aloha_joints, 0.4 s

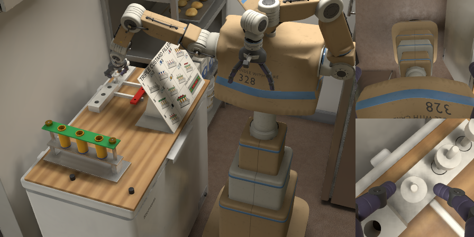R joints -16 115 -86 91 -11 1 -42, -103 -784 76, -39 -38 -84, -70 72 0, 45, tips 0 -31 146, 0 30 147. L joints 167 -14 -126 77 -28 83 -63, 284 -10 434, 0 0 -100, 0 -100 0, 126, tips 0 75 146, 0 -74 147. Torso joints 542. Base. Camera 1638 288 1390, -72 -31 -63, -36 93 -5
[2.915, -0.238, -2.203, 1.344, -0.491, 1.454, -1.101, 1.00, 0.000, 0.075, 0.146, 0.000, -0.074, 0.147, -0.287, 2.013, -1.507, 1.593, -0.191, 0.022, -0.736, 0.35, 0.000, -0.031, 0.146, 0.000, 0.030, 0.147, 0.542, 0.000, 0.000, 0.000]

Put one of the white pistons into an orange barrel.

[2.915, -0.238, -2.203, 1.344, -0.491, 1.454, -1.101, 1.00, 0.000, 0.075, 0.146, 0.000, -0.074, 0.147, -0.288, 2.009, -1.504, 1.580, -0.193, 0.031, -0.737, 0.35, 0.000, -0.031, 0.146, 0.000, 0.030, 0.147, 0.542, 0.000, 0.000, 0.000]
